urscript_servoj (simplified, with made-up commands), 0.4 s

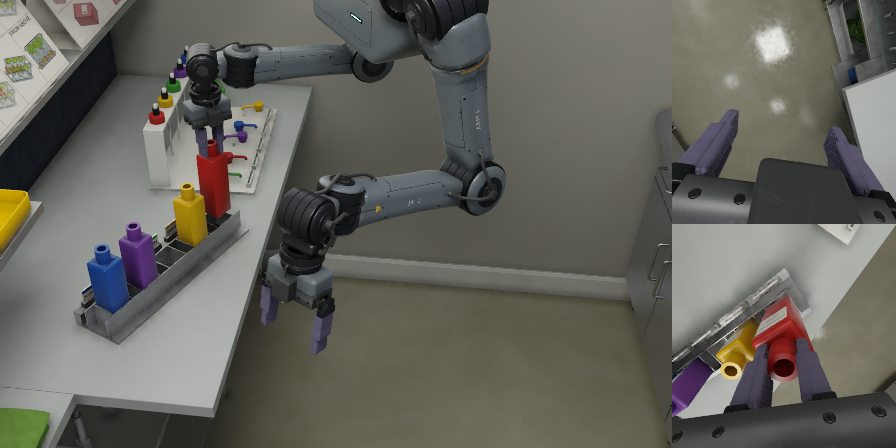R joints -29 -5 11 126 7 -97 -117, 257 -308 248, 0 0 -100, -99 -14 0, 28. L joints -18 3 9 124 20 -98 -2, 343 352 295, 16 7 -99, 42 -91 0, 94. Torso joints 710. Base. Camera 693 1194 1183, -36 -72 -60, -90 44 1
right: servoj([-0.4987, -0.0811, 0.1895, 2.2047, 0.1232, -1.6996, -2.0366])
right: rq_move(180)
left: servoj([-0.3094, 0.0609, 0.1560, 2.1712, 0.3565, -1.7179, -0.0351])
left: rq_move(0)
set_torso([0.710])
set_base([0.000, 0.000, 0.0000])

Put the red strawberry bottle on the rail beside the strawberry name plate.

right: servoj([-0.4936, -0.0844, 0.1932, 2.1903, 0.1195, -1.6880, -2.0793])
right: rq_move(255)
left: servoj([-0.3093, 0.0584, 0.1565, 2.1683, 0.3567, -1.7141, -0.0369])
set_torso([0.711])
set_base([0.000, 0.000, -0.0003])
